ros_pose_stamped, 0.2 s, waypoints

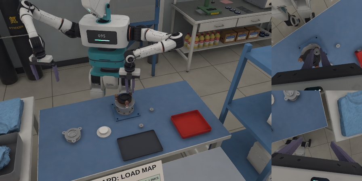R 395 -321 226, 0 0 -100, 0 -100 0, 128. L 353 216 146, 0 0 -100, -4 100 0, 27. Base. Camera 1463 395 1068, -77 -10 -63, -13 99 0
right_pose: {position: {x: 0.3950, y: -0.3209, z: 0.2262}, orientation: {x: -1.000, y: 0.000, z: 0.000, w: 0.000}}
right_gripper: {position: 0.1280}
left_pose: {position: {x: 0.3530, y: 0.2164, z: 0.1457}, orientation: {x: 0.019, y: -1.000, z: 0.000, w: 0.001}}
left_gripper: {position: 0.0266}
base: {forward: 0.0000, left: 0.0000, turn_left: 0.000}

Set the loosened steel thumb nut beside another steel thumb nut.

right_pose: {position: {x: 0.3947, y: -0.3211, z: 0.2262}, orientation: {x: -1.000, y: 0.000, z: 0.000, w: 0.000}}
left_pose: {position: {x: 0.3530, y: 0.2164, z: 0.1475}, orientation: {x: 0.256, y: -0.967, z: 0.000, w: 0.000}}
left_gripper: {position: 0.0002}
